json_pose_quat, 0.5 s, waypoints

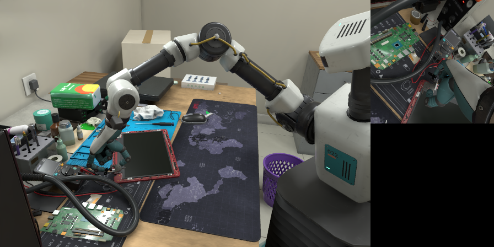R 625 -390 39, -24 19 -95, 86 -42 -30, 29, tips 17 17 107, 17 77 108, 6 44 64, -10 41 57, -22 42 52. Camera 834 280 560, -49 -73 -47, -84 55 3
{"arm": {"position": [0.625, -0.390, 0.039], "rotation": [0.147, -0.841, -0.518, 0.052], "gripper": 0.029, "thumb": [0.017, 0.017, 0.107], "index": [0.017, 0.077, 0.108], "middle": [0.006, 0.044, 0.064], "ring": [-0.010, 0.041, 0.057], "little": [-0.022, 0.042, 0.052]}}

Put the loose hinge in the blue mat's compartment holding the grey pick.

{"arm": {"position": [0.585, -0.494, 0.126], "rotation": [0.125, -0.923, -0.339, -0.132], "gripper": 0.013, "thumb": [0.017, 0.022, 0.106], "index": [0.017, 0.073, 0.106], "ring": [-0.010, 0.042, 0.057]}}
